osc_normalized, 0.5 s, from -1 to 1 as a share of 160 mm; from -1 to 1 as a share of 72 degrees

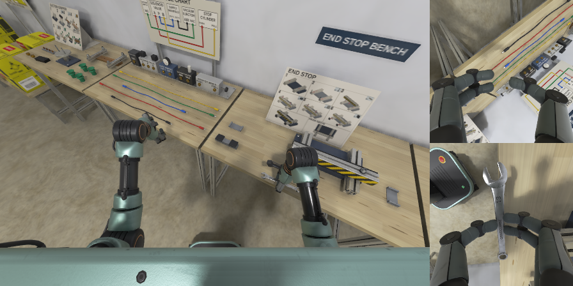R 402 -281 897, 8 -4 -100, 89 -45 9, 7, tips 0 -14 130, 12 10 131, -12 10 131. L 593 249 1037, 70 2 -72, 61 50 61, 23, tips 0 21 130, 12 -19 131, -12 -19 130. Base. Head 0 54. Camera 126 -1 1572, 58 0 -81, 0 -100 0

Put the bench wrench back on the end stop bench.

[-0.002, -0.011, -0.003, 0.003, 0.000, 0.000, 1.00, 0.000, 0.000, 0.000, 0.000, 0.000, 0.000, 0.000, 0.000, 0.000, -0.002, -0.013, 0.004, 0.002, 0.000, 0.000, 0.64, 0.000, 0.000, 0.000, 0.000, 0.000, 0.000, 0.000, 0.000, 0.000, 0.018, 0.202, 0.005, 0.000, 0.000]
